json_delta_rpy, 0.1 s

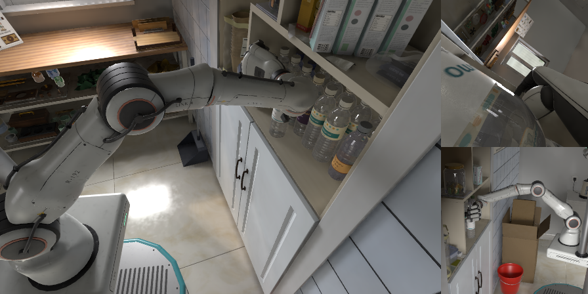R 675 526 213, 42 91 -4, -91 42 0, 11, tips 22 44 176, 22 88 178, 10 64 89, -15 61 80, -31 60 72. Base. Camera 440 -268 613, 7 68 -73, 100 -10 1

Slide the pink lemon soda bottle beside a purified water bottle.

{"arm": {"position": {"x": 0.4, "y": 0.2, "z": -1.4}, "grip": 0.00, "thumb": {"thumb_x": -0.6, "thumb_y": -11.1, "thumb_z": 4.0}, "index": {"index_x": -2.1, "index_y": 10.8, "index_z": 4.2}}}
